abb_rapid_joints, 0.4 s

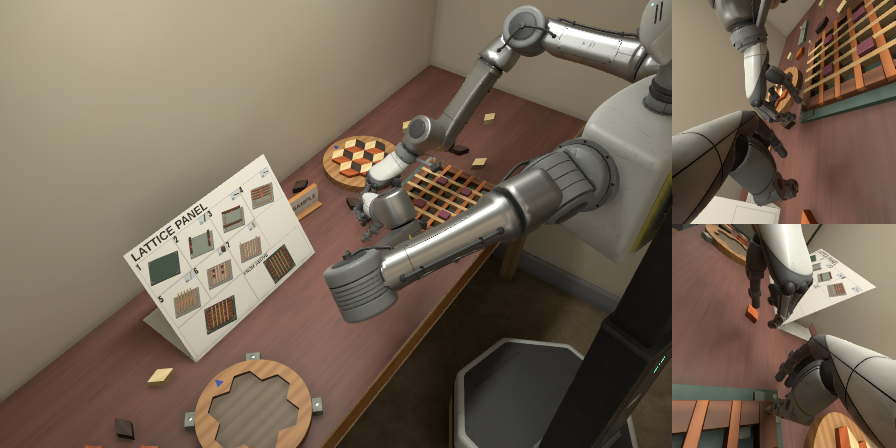R joints 95 10 -124 83 14 -10 93, 559 219 862, 9 2 -100, 26 96 4, 25, tips 15 30 134, 26 71 136, 6 72 135, -11 43 71. L joints 21 81 -65 133 1 -46 53, 485 335 887, 24 25 -94, -82 58 -5, 21, tips 14 -25 134, 17 -77 136, 7 -47 80, -11 -43 71. Torso joints 774. Base. Camera -310 999 1966, 57 -41 -71, -60 -80 -2
T_ROB_R: MoveAbsJ [94.7,9.6,-124.4,82.9,13.7,-9.9,93.3], vmax, fine, tool0;
T_ROB_R: g_MoveTo 25.1;
T_ROB_R: Set_thumb [15.2,30.4,134.3];
T_ROB_R: Set_index [25.6,71.4,135.5];
T_ROB_R: Set_middle [6.4,72.1,135.0];
T_ROB_R: Set_ring [-10.6,43.1,71.4];
T_ROB_L: MoveAbsJ [21.0,81.5,-65.4,133.2,0.7,-46.0,53.0], vmax, fine, tool0;
T_ROB_L: g_MoveTo 20.8;
T_ROB_L: Set_thumb [14.3,-24.8,134.0];
T_ROB_L: Set_index [16.6,-76.8,135.5];
T_ROB_L: Set_middle [7.1,-46.9,79.9];
T_ROB_L: Set_ring [-10.9,-43.4,71.5];
Set_torso [774.3];
Set_base [0.0,0.0,0.0];

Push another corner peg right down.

T_ROB_R: MoveAbsJ [94.2,14.4,-123.4,87.2,12.8,-13.1,93.9], vmax, fine, tool0;
T_ROB_R: g_MoveTo 26.6;
T_ROB_R: Set_thumb [15.3,29.4,134.7];
T_ROB_R: Set_middle [6.4,73.0,135.3];
T_ROB_R: Set_ring [-10.6,42.5,70.7];
T_ROB_L: MoveAbsJ [21.0,81.5,-65.4,133.3,0.7,-46.1,53.0], vmax, fine, tool0;
T_ROB_L: g_MoveTo 20.7;
T_ROB_L: Set_thumb [14.2,-24.9,134.0];
T_ROB_L: Set_index [16.5,-77.2,135.5];
T_ROB_L: Set_middle [7.0,-47.0,80.1];
T_ROB_L: Set_ring [-11.0,-43.2,70.9];
